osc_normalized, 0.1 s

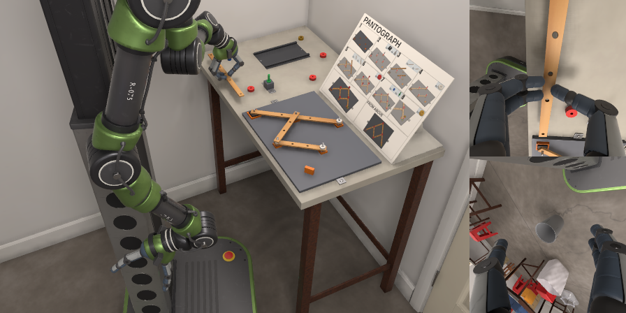R -82 -238 718, -52 -11 -85, 85 -6 -52, 126, tips 0 -75 146, 12 74 147, -12 74 147. L 190 505 832, 0 1 -100, 94 35 0, 8, tips 0 13 129, 12 -13 131, -12 -13 130. Base. Camera 170 -1014 1869, 2 73 -69, 100 -6 -4

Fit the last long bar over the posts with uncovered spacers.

[0.000, 0.000, 0.000, 0.000, 0.000, 0.000, -1.00, 0.000, 0.000, 0.000, 0.000, 0.000, 0.000, 0.000, 0.000, 0.000, 0.000, 0.000, 0.031, 0.000, 0.000, 0.000, 1.00, 0.000, 0.000, 0.000, 0.000, 0.000, 0.000, 0.000, 0.000, 0.000, 0.000, 0.000, 0.000]
